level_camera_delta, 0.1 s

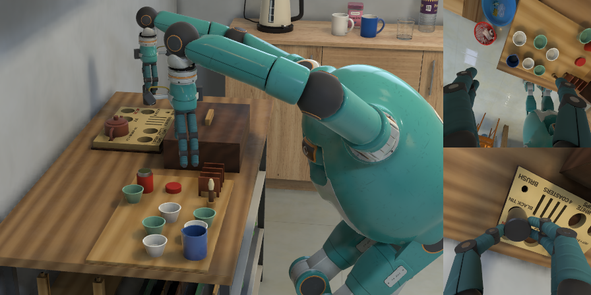R -241 760 2285, -1 100 0, 30 0 -95, 34, tips 0 -26 144, 12 25 147, -12 24 146. L -79 603 1414, 0 100 0, -21 0 98, 126, tips 0 75 145, 12 -74 147, -12 -74 147. Base. Camera 876, 0 39 92, 100 0 0

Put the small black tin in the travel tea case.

R497516503500502501485t500536482i500471488m500471488 L500500500 B500500500
